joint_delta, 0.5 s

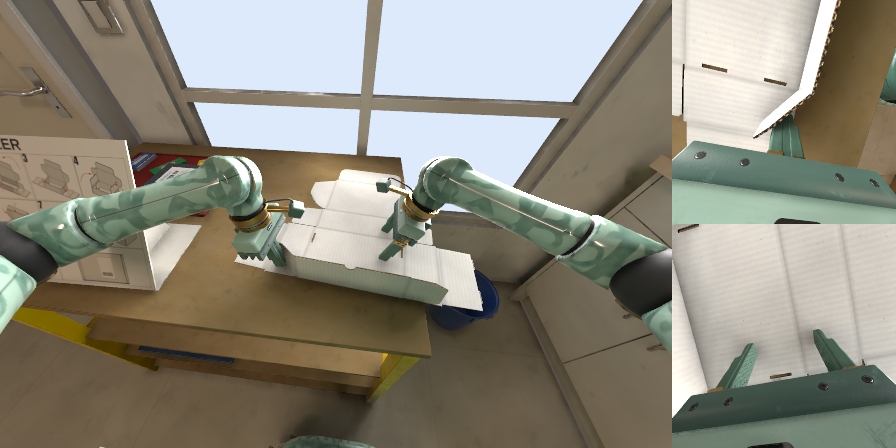R joints 84 30 -76 89 109 -90 -3, 563 -72 817, 3 35 -94, 100 -9 0, 79. L joints 80 47 -72 113 116 -105 0, 470 168 831, -3 -20 -98, -99 11 1, 0. Torso joints 217. Base. Camera 198 10 1251, 68 8 -72, 11 -99 0

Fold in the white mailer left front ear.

R489496495495487507493501 L529381472429480496552500 T499 B500500500
